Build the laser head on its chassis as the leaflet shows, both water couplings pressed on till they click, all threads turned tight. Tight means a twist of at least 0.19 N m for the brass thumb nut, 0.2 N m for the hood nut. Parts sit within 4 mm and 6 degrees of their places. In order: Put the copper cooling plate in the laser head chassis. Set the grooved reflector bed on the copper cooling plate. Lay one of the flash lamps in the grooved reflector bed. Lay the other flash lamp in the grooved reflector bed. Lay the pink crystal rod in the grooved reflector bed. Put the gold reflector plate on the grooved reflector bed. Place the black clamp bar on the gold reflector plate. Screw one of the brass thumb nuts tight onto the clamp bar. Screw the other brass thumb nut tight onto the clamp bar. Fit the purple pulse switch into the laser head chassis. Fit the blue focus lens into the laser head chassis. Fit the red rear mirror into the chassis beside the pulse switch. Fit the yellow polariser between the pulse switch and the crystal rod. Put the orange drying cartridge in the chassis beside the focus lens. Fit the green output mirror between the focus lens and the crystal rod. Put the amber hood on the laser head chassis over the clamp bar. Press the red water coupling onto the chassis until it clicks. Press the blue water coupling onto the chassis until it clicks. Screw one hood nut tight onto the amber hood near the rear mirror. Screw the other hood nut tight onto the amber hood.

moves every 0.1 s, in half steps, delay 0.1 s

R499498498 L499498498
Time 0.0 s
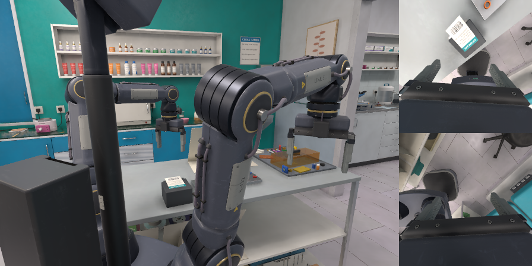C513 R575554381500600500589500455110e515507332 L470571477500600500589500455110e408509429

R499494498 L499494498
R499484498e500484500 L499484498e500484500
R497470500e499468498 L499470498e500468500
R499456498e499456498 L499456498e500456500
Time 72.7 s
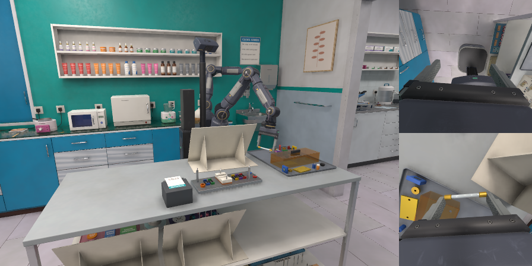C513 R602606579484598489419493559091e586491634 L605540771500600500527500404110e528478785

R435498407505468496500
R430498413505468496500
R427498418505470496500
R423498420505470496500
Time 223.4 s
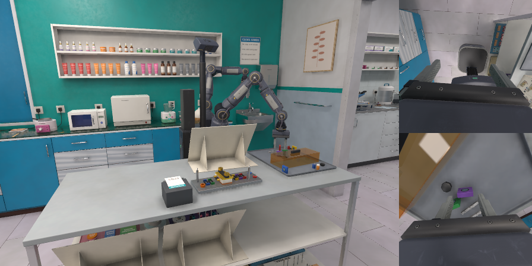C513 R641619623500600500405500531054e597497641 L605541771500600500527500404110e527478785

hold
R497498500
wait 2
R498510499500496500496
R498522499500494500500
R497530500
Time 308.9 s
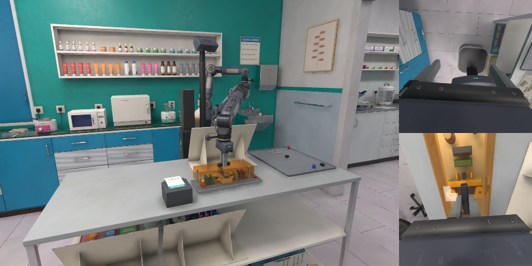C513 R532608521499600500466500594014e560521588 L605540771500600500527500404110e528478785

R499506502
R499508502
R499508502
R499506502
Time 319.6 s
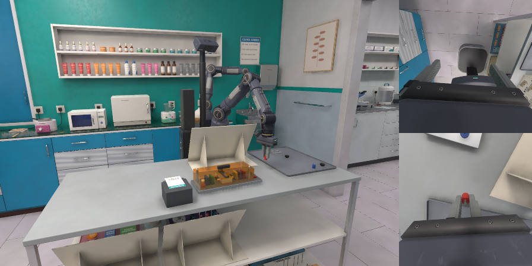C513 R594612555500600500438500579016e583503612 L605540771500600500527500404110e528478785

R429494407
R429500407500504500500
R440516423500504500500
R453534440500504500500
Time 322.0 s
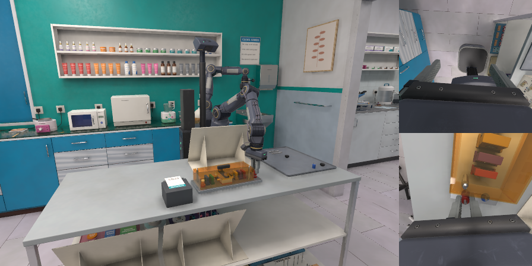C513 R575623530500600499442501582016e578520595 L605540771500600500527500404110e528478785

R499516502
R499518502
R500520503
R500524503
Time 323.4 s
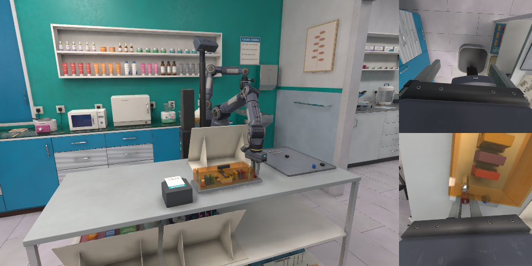C513 R575625530500600499442500582016e578522595 L605541771500600500527500404110e528478785

hold
hold
hold
hold
R499494502
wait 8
R499498502
hold
hold
hold
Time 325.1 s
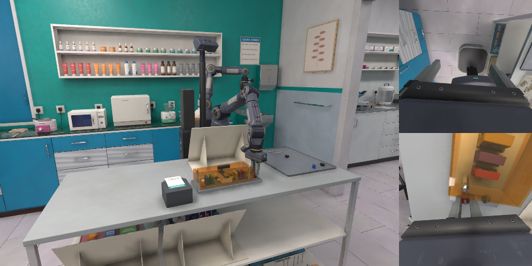C513 R575625530500600499442500582016e578522595 L605540771500600500527500404110e528478785

hold
hold
hold
hold
R499498502500500500512
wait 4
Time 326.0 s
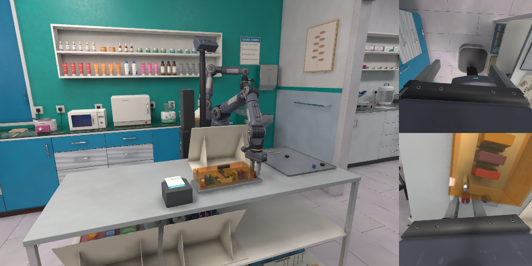C513 R576625530500600499442500582028e578522595 L605540771500600500527500404110e528478785

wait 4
R496498502
hold
R497498500
hold
hold
R498482503
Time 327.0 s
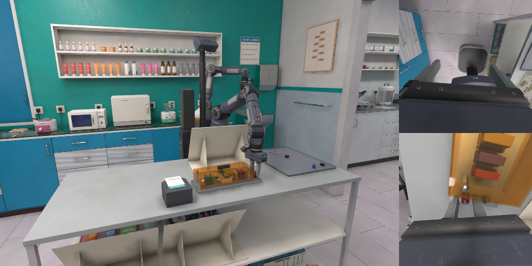C513 R575625530500600499442500582028e578522595 L605540771500600500527500404110e528478785

R498456503500500500504
R517440510500502500500
R545442523
R571462535501502498500
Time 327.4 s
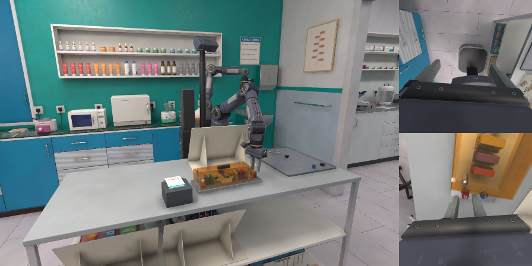C513 R578616531500600499443500582032e579515599 L605540771500600500527500404110e528478785

R585480541501502498500
R577494537
R566498532500502500500
R543498522
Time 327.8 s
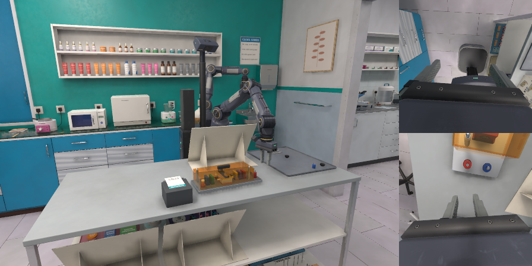C513 R592613538500600500444500583032e584513604 L605541771500600500527500404110e528478785

R517498510
hold
hold
hold
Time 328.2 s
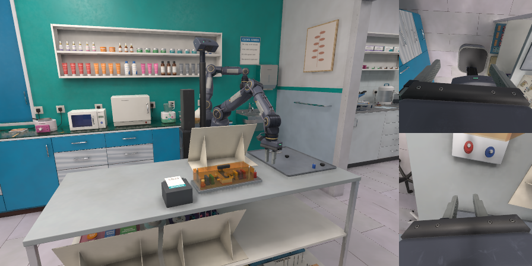C513 R598613540500600500444500583032e586513606 L605540771500600500527500404110e528478785

B504500500
B514500500
B529501501
R505500504 B542502501
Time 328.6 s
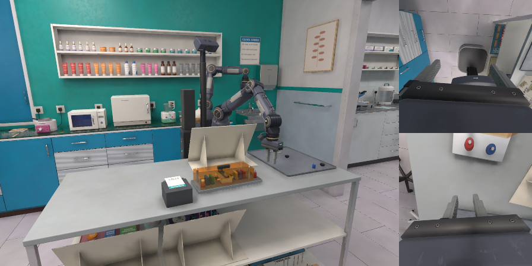C513 R603613542500600500444500583032e591513608 L609540772500600500527500404110e533478787

B554502502
B560502502
B563502502
B564502501
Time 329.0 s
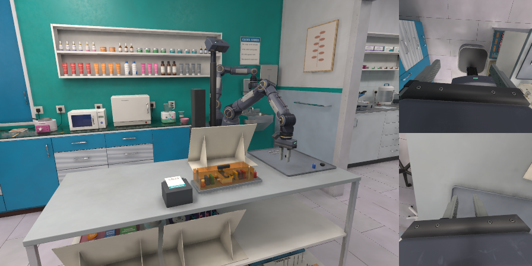C513 R624613549500600500444500583032e608513613 L629541779500600500527500404110e549478792

B560501501
B553501502
B541501502
B528501501
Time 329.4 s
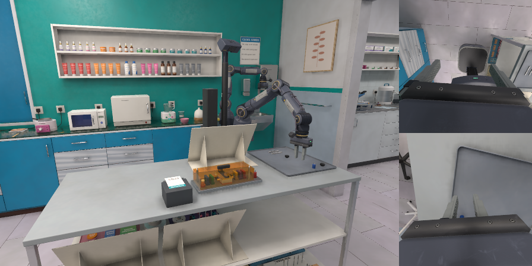C513 R649613557500600500443500582032e636513622 L654541788499600500528500404110e575478801

R493496500 B514501500
hold
hold
hold
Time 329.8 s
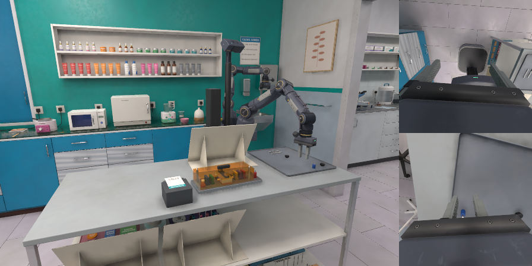C513 R652613558500600500443500582032e639513623 L656540789500600500528500404110e578478802

hold
hold
hold
hold
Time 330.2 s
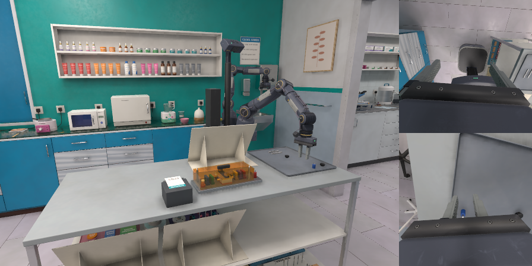C513 R652613558500600500443500582032e640513623 L656541789500600500528500404110e579478802

R519498512
R546500522
R570502533500502500500
R579506538
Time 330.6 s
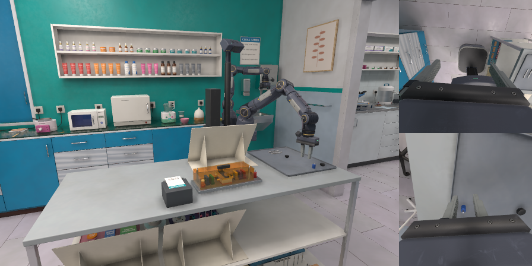C513 R660613561500600500444500583032e643513626 L656541789500600500528500404110e579478802

R578514537500502500500
R561522529500502500500
R535530519
R517532511
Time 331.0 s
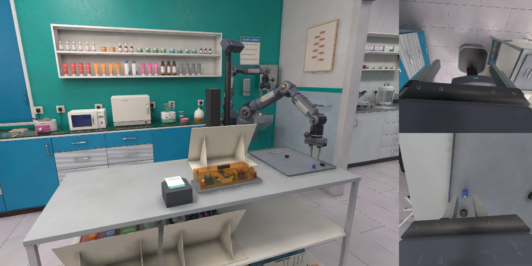C513 R674618567499600500445500583032e649517629 L656541789500600500528500404110e579478802

R500522503
hold
hold
R499496502
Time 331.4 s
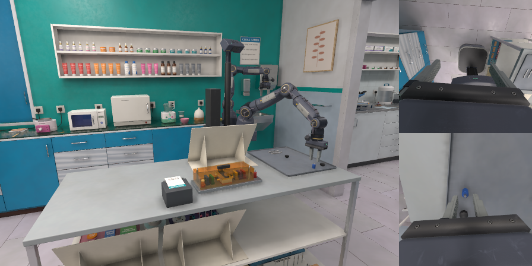C513 R674621568500600500445500583032e650519628 L656540789500600500528500404110e579478802

hold
hold
hold
R499496502
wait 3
R497510500498502499496
R497522500
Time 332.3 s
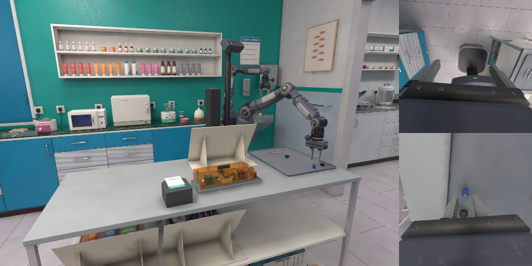C513 R674621568500600499445500584032e650519628 L656540789500600500528500404110e579478802

R497534500
R500538500
R499536502
R499526502
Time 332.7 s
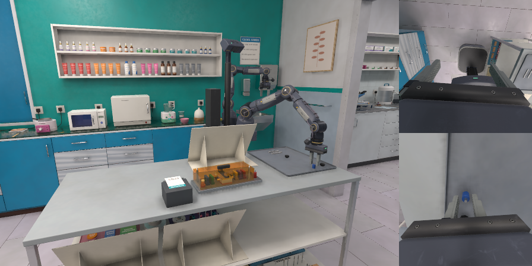C513 R675629567500600499446500584028e651524627 L656540789500600500528500404110e579478802

R496514502
hold
hold
R499496502500500500481
hold
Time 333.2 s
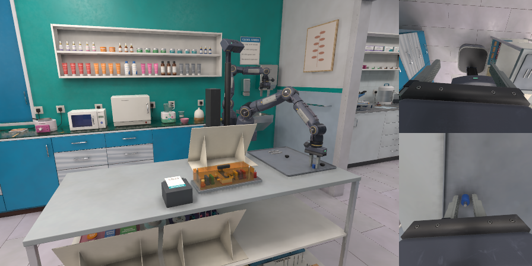C513 R674631568500600499446501584028e652525626 L656540789500600500528500404110e579478802

hold
hold
hold
hold
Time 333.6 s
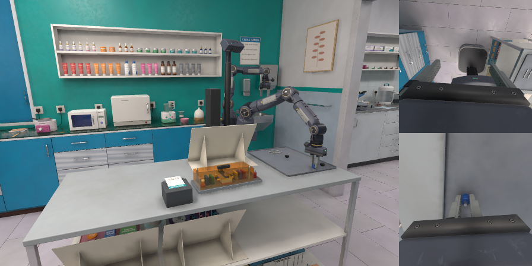C513 R674631568500600499446500584017e652525626 L656540789500600500528500404110e579478802

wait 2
R494472501501502498500
R485446496
R451434488500504500500
R415448483500506500500
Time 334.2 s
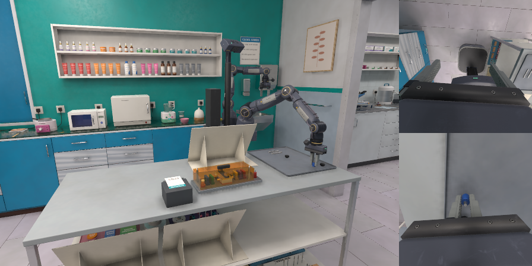C513 R673624567501600500447501585017e649519627 L656541789500600500528500404110e579478802

R391466475500506500500
R385480473500506500500
R381486472502508501500
R385488473500508500500
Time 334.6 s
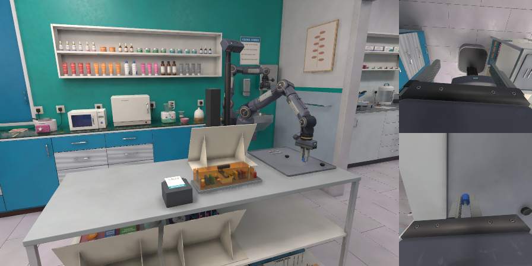C513 R651618562501600500451501587017e639512623 L656540789500600500528500404110e579478802

R381488472500506500500
R381488472500506500500
R382488473500506500500
R381488472499508502500
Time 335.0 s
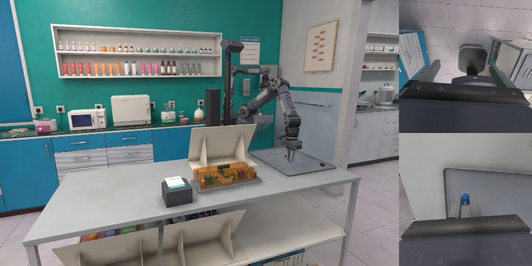C513 R630616556501600500454500589017e632511619 L656540789500600500528500404110e579478802

R381488472499508502500
R382490473500508500500
R381490472500506500500
R382490473500506500500
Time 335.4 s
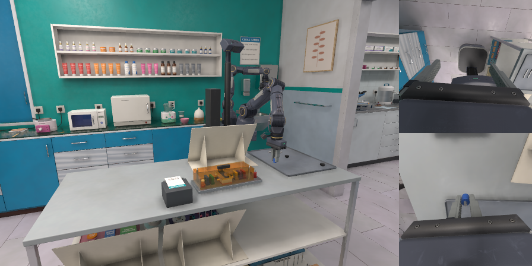C513 R602614550500600500460500592017e619513612 L656540789500600500528500404110e579478802

R385490473500506500500
R385496473500508500500
R397512477500506500500
R418532483500506500500
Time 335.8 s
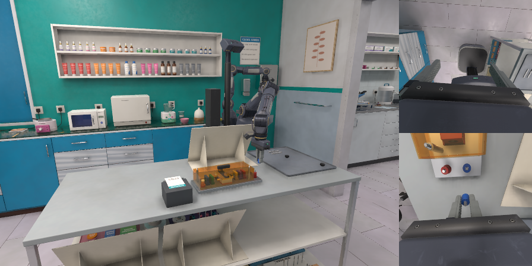C513 R579613544500600500464500593017e608519605 L656540789500600500528500404110e579478802

R454540490
R482538497
R497524500
hold
